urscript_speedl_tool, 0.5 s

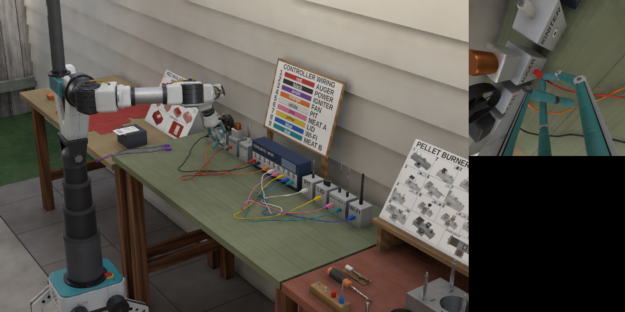R -50 1282 3066, 34 91 23, -76 41 -51, 37, tips 0 53 154, 7 -8 196, -5 -8 197. Base. Camera 1330, 0 40 92, 100 0 0

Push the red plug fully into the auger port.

speedl(in_tool([0.000, 0.000, 0.000, 0.00, 0.00, 0.00]), a=5)
rq_move(179)
set_thumb([0.000, 0.000, 0.000])
set_index([0.053, 0.052, 0.022])
set_middle([-0.057, 0.054, 0.024])
set_base([0.000, 0.000, 0.000])
